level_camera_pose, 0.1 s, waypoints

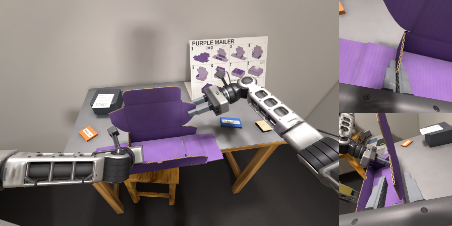R 75 369 410, -93 34 -17, -16 6 99, 34. L -149 493 319, -11 72 69, 99 0 16, 3. Base. Camera 1299, 0 69 73, 100 0 0
R519592352407534483484506599034 L463623330489572569599500516003 B500500500

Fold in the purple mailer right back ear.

R527591354407535486491514599034 L462624330489572568599500516000
